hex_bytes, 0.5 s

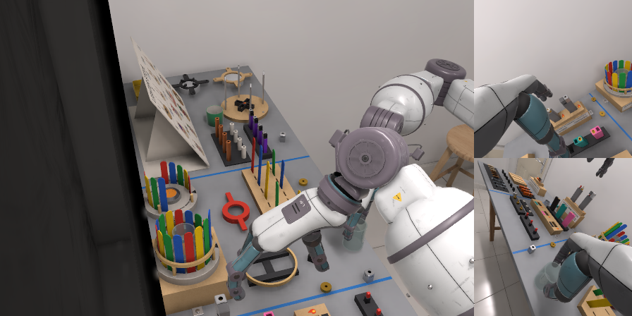R 282 902 904, 0 100 0, -60 0 -80, 28, tips 21 24 153, 22 91 155, 9 53 86. L 64 645 543, 0 100 0, 96 0 27, 119, tips 22 14 152, 30 -130 154, 6 -130 154. Base. Camera 975, 0 61 79, 100 1 0

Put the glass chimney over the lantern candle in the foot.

7FE7FD2D6800800800E3C8008008008008008008008027CE800800800800800800000800800800800800800800800800800800800
